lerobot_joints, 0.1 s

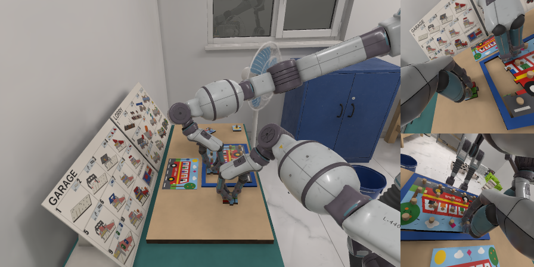R joints 78 7 -69 38 88 -108 -133, 736 -39 848, -4 1 -100, -96 27 4, 5, tips 21 43 153, 33 66 154, 8 70 154. L joints 58 40 -69 111 16 -83 80, 652 117 850, 3 1 -100, -97 -24 -4, 0, tips 22 -47 153, 34 -70 155, 9 -67 154. Torso joints 538. Base. Camera 648 749 1451, 14 -86 -50, -99 -15 -3
{"right_j1.pos": 78.2, "right_j2.pos": 6.7, "right_j3.pos": -68.6, "right_j4.pos": 38.0, "right_j5.pos": 88.3, "right_j6.pos": -108.4, "right_j7.pos": -133.2, "right_grip.pos": 4, "right_thumb_x.pos": 20.8, "right_thumb_y.pos": 43.1, "right_thumb_z.pos": 152.9, "right_index_x.pos": 33.4, "right_index_y.pos": 66.4, "right_index_z.pos": 154.2, "right_middle_x.pos": 8.4, "right_middle_y.pos": 69.9, "right_middle_z.pos": 153.9, "left_j1.pos": 57.8, "left_j2.pos": 39.9, "left_j3.pos": -69.5, "left_j4.pos": 110.9, "left_j5.pos": 16.0, "left_j6.pos": -83.5, "left_j7.pos": 80.1, "left_grip.pos": 0, "left_thumb_x.pos": 21.6, "left_thumb_y.pos": -47.3, "left_thumb_z.pos": 153.3, "left_index_x.pos": 33.7, "left_index_y.pos": -69.5, "left_index_z.pos": 154.6, "left_middle_x.pos": 9.2, "left_middle_y.pos": -66.8, "left_middle_z.pos": 154.2, "t1.pos": 537.8, "forward.pos": 0.0, "left.pos": 0.0, "turn_left.pos": 0.0}

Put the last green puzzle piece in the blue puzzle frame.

{"right_j1.pos": 78.6, "right_j2.pos": 7.3, "right_j3.pos": -69.1, "right_j4.pos": 39.2, "right_j5.pos": 89.2, "right_j6.pos": -108.5, "right_j7.pos": -132.4, "right_grip.pos": 15, "right_thumb_x.pos": 20.8, "right_thumb_y.pos": 37.3, "right_thumb_z.pos": 152.9, "right_index_x.pos": 33.4, "right_index_y.pos": 75.1, "right_index_z.pos": 154.1, "right_middle_x.pos": 8.4, "right_middle_y.pos": 77.0, "right_middle_z.pos": 153.9, "left_j1.pos": 57.9, "left_j2.pos": 40.0, "left_j3.pos": -69.4, "left_j4.pos": 111.3, "left_j5.pos": 16.2, "left_j6.pos": -83.8, "left_j7.pos": 80.1, "left_grip.pos": 0, "left_thumb_x.pos": 22.3, "left_thumb_y.pos": -51.4, "left_thumb_z.pos": 152.2, "left_index_x.pos": 33.0, "left_index_y.pos": -66.7, "left_index_z.pos": 153.6, "left_middle_x.pos": 9.1, "left_middle_y.pos": -64.9, "left_middle_z.pos": 153.4, "t1.pos": 537.7, "forward.pos": 0.0, "left.pos": -0.2, "turn_left.pos": 0.0}
